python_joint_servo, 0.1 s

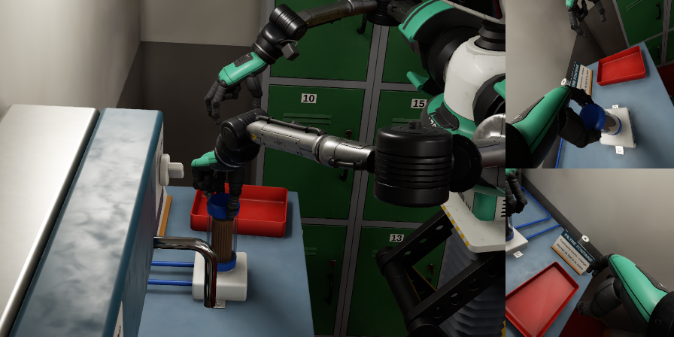R joints 77 89 -71 131 -113 63 -137, 433 -291 220, 0 0 -100, 100 8 0, 62, tips 15 8 124, 24 86 126, 6 85 125, -10 40 66, -21 39 60. L joints 106 35 -109 100 105 -40 -13, 481 -3 174, 0 1 -100, -33 94 1, 49, tips 14 -15 124, 25 -79 125, 6 -79 125, -10 -41 61, -21 -40 55. Torso joints 287. Base. Camera 614 1205 885, -13 -88 -46, -99 12 5
right.servo_j([1.344, 1.558, -1.235, 2.289, -1.971, 1.091, -2.395])
right.gripper.move(0.062)
right.move_thumb(0.015, 0.008, 0.124)
right.move_index(0.024, 0.086, 0.126)
right.move_middle(0.006, 0.085, 0.125)
right.move_ring(-0.010, 0.040, 0.066)
right.move_little(-0.021, 0.039, 0.060)
left.servo_j([1.842, 0.612, -1.903, 1.737, 1.824, -0.704, -0.226])
left.gripper.move(0.049)
left.move_thumb(0.014, -0.015, 0.124)
left.move_index(0.025, -0.079, 0.125)
left.move_middle(0.006, -0.079, 0.125)
left.move_ring(-0.010, -0.041, 0.061)
left.move_little(-0.021, -0.040, 0.055)
torso.move(0.287)
base.move(0.000, 0.000, 0.000)

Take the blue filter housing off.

right.servo_j([1.345, 1.558, -1.235, 2.291, -1.972, 1.092, -2.394])
right.gripper.move(0.063)
left.servo_j([1.978, 0.591, -2.044, 1.855, 1.521, -0.616, 0.383])
left.gripper.move(0.034)
left.move_thumb(0.020, -0.061, 0.108)
left.move_index(0.022, -0.053, 0.119)
left.move_middle(0.005, -0.055, 0.118)
left.move_ring(-0.010, -0.041, 0.058)
left.move_little(-0.020, -0.041, 0.054)
